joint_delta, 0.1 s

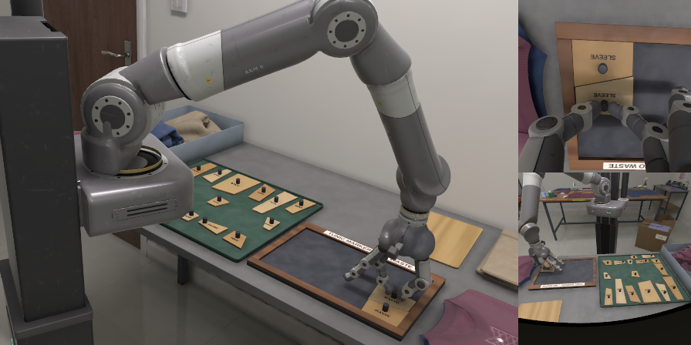R joints 36 57 19 93 -38 40 -124, 597 -209 39, -1 1 -100, -37 93 1, 8, tips 0 -17 176, 30 103 174, 0 14 178, -30 103 173. Torso joints 857. Base. Camera -195 -849 713, 49 77 -40, 86 -51 8

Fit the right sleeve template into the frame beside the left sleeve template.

R501500500499500500498492t500503499i500503498m500495498r500503498 B500500500
